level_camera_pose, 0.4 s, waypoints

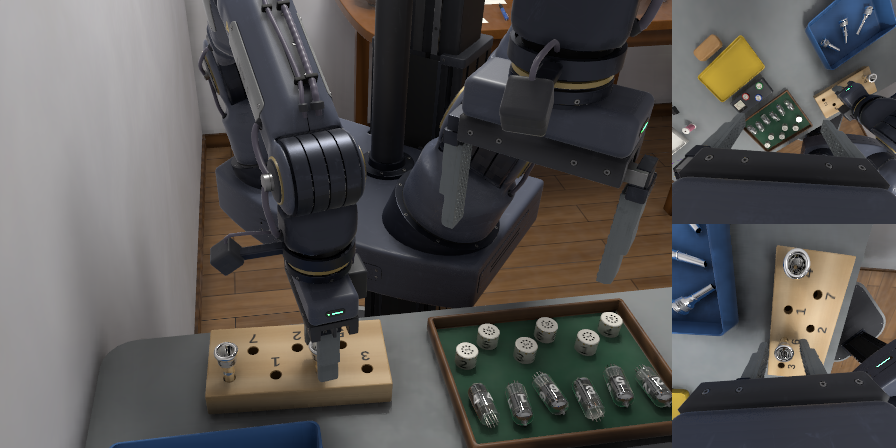R -18 542 509, 0 100 0, -28 0 96, 44. L 142 309 407, 0 100 0, -83 0 55, 110. Camera 605, 0 59 81, 100 0 0
R496635377500600500472500596044 L535577352500600500417500555110

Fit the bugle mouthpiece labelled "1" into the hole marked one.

R496635377500600500472500596012
